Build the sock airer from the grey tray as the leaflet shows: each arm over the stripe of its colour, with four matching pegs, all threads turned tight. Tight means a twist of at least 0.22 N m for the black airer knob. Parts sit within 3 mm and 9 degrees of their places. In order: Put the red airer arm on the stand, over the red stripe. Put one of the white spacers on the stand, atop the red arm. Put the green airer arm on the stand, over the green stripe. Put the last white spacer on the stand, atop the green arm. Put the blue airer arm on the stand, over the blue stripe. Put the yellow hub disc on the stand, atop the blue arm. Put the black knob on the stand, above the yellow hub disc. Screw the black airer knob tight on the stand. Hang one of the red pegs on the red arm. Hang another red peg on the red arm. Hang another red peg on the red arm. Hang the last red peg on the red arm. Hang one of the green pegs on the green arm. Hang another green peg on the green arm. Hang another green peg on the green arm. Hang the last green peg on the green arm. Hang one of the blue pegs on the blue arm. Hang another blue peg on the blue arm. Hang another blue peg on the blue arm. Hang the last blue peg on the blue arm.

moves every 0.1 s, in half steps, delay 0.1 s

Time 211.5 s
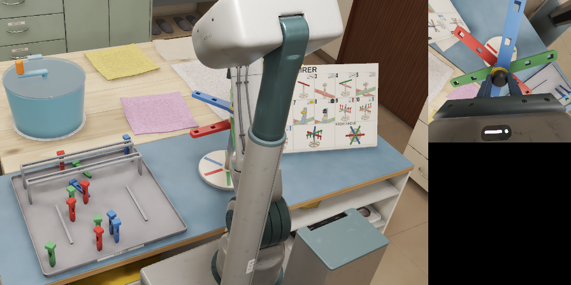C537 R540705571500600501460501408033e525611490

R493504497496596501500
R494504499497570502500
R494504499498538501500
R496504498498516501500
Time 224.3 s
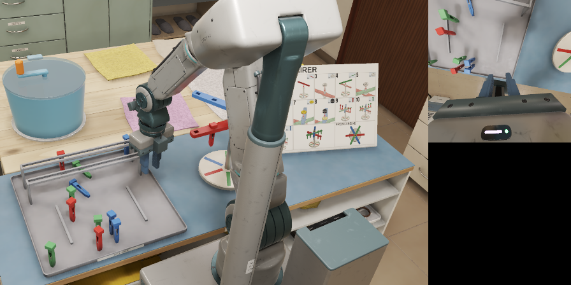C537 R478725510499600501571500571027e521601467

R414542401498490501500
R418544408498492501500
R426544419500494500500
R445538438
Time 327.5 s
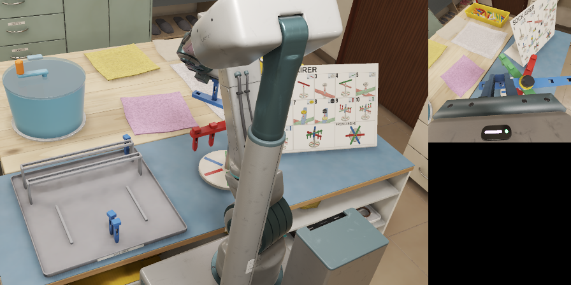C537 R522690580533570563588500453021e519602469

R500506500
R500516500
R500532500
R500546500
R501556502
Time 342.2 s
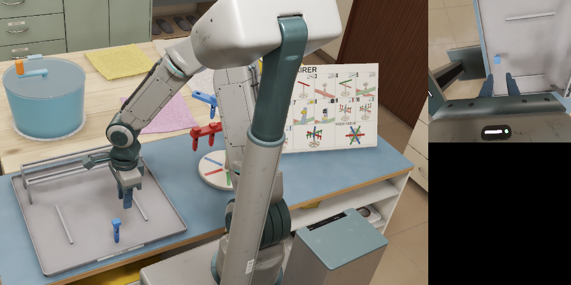C537 R463738489500600500454500589028e514607477

R480516484
hold
R500500500
hold
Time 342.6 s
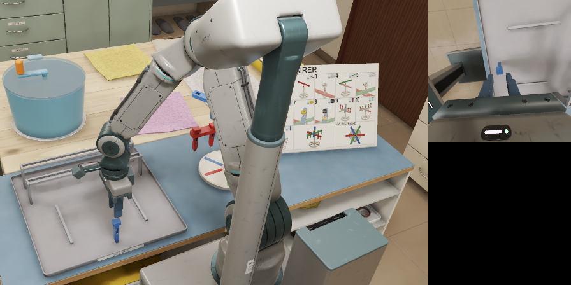C537 R460740487499600500454500589028e511609478

hold
R500500500
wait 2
R500518500
R500534500498498501500
R500544500
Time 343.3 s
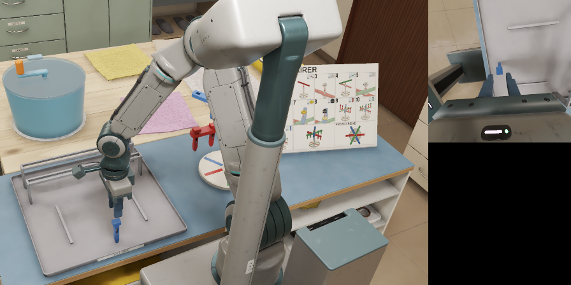C537 R460742487499600500454500589028e509610480

R500542500
R500534500
R499524498
R500514500
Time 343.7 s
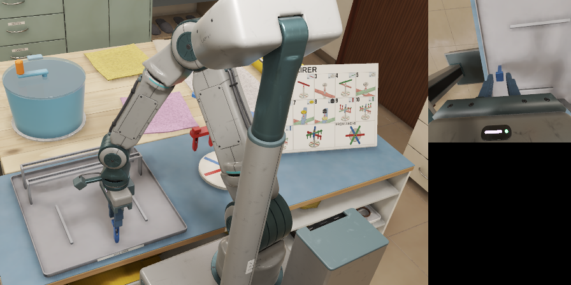C537 R460750487499600499453500588028e503614482

R500506500
hold
hold
hold
R500500500500500500472
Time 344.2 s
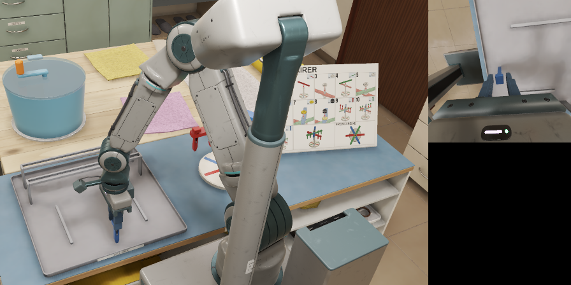C537 R460751487499600499453500588028e503615483

hold
hold
hold
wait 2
R508484512500504500500
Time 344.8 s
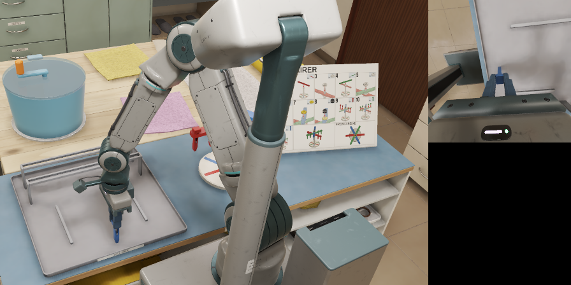C537 R460751487499600499453500588017e503615483

R513470527500510500500
R526458550500516500500
R534454571500522500500
R542444590500528500500
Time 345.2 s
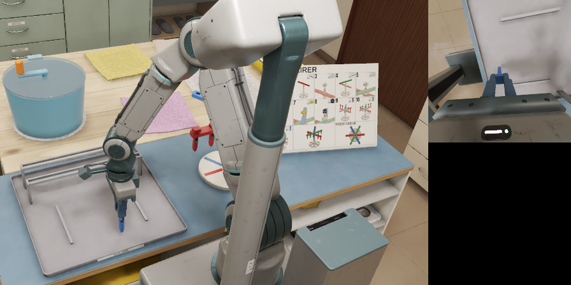C537 R465744496499600500463500593017e512611483

R549434600500532500500
R551426603500534500500
R548424602502534499500
R547424601502532499500
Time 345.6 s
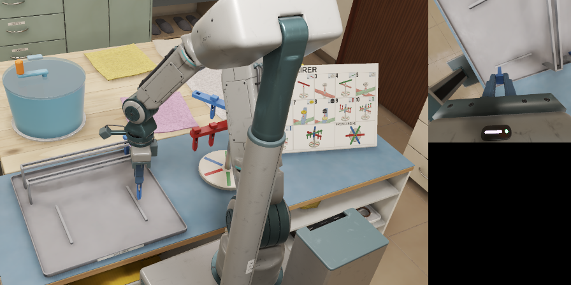C537 R475729517499600500486500599017e525606482

R549422600500532500500
R549420600500532500500
R547420598500534500500
R547422598499534498500
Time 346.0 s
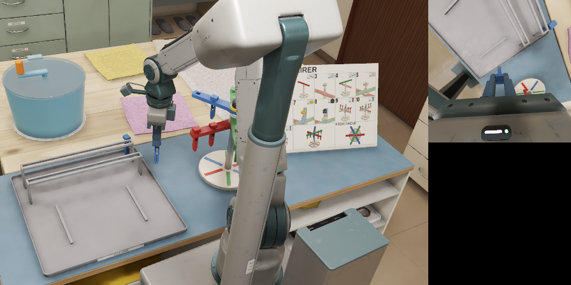C537 R485713538499600501509500600017e532605481

R549424600500532500500
R550428601500530500500
R551430603500530500500
R552436605500530500500
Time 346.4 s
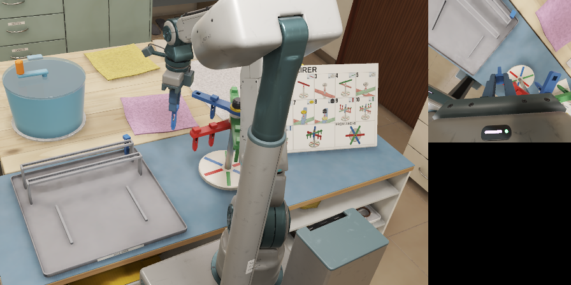C537 R495698558499600500531500595017e535607486

R554444608502528499500
R552458605502522499500
R546472596500516500500
R536488577500510500500
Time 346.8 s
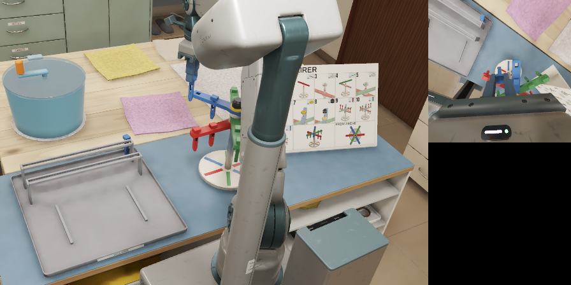C537 R506688580499600500546500589017e536615497

R526498555
R514502529502502499500
hold
R501500502
